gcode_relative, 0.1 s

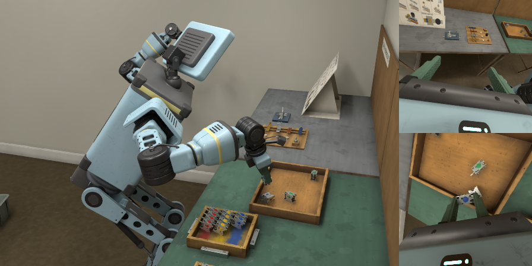R 491 -399 98, 31 28 -91, 28 -94 -20, 35. L 253 513 302, 72 -41 -56, -51 -86 -1, 110. Base. Camera 307 -1694 791, -3 92 -38, 100 3 -1

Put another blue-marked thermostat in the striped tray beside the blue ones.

T1 G91 G1 X-9.2 Y-24.1 Z1.2 A1.3 B0.5 C6.3 S25.1
